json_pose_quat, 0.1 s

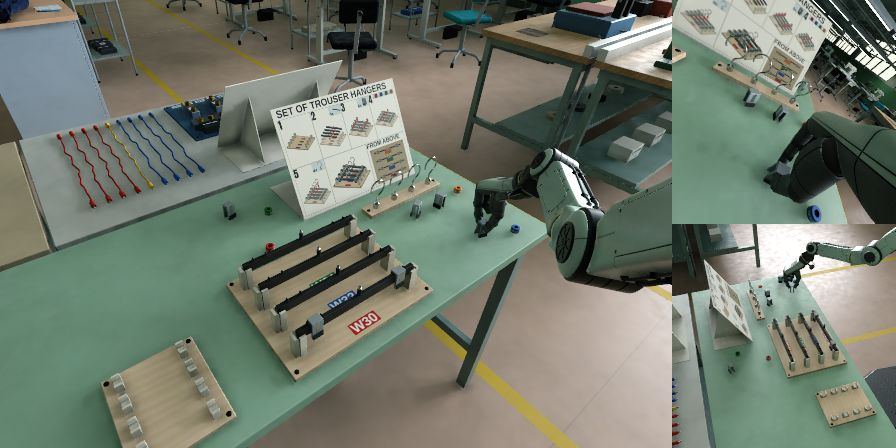R 757 -121 43, 0 0 -100, 96 27 0, 6, tips 19 37 149, 21 71 151, 8 52 90, -14 48 80. Base. Camera -66 297 709, 77 -3 -63, -2 -100 2
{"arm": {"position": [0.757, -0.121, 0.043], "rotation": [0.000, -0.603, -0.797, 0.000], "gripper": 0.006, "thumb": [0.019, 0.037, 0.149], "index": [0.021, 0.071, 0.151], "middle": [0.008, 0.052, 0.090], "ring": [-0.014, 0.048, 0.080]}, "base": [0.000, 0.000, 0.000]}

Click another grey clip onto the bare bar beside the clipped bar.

{"arm": {"position": [0.756, -0.121, 0.042], "gripper": 0.000, "thumb": [0.020, 0.052, 0.144], "index": [0.023, 0.057, 0.145], "middle": [0.008, 0.051, 0.086], "ring": [-0.014, 0.048, 0.076]}}
